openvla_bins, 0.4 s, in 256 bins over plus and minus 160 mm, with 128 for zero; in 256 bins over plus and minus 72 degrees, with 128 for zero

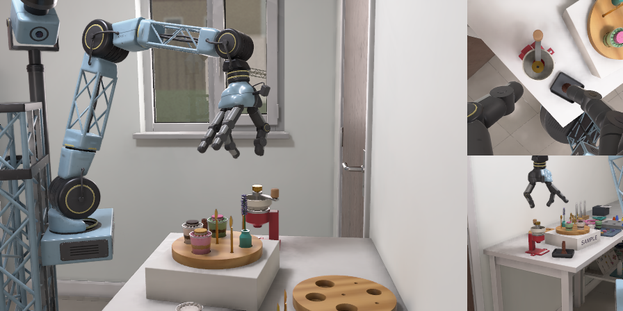R 36 -19 1245, 12 99 -4, -77 7 -64, 59, tips 0 -42 176, 30 124 158, 0 40 178, -30 124 158. Camera 417, -1 -99 -14

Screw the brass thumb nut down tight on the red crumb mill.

123 120 129 123 129 125 101 128 128 128 128 128 128 128 128 128 128 128 128
